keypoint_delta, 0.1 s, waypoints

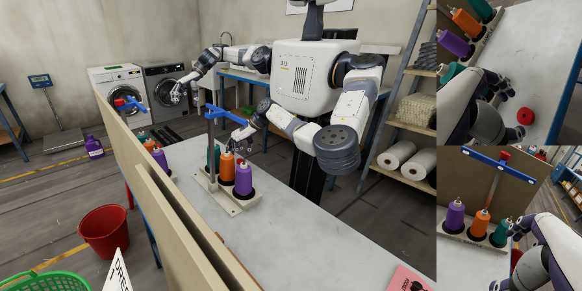R -156 297 932, -9 94 -32, -90 -21 -39, 73, tips 15 3 124, 24 91 126, 6 91 125, -10 40 66, -22 39 59. L 73 477 785, 0 100 0, 100 0 -7, 47, tips 15 -16 124, 24 -78 125, 7 -78 125, -10 -40 66, -22 -39 59. Camera 535, -2 49 87, 100 4 0

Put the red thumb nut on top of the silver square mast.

R499500500506500501498500497t500500500i500500500m500500500r500500500l501500499 L500545501506500501497501496t500500500i500500500m500499500r500500500l500500500
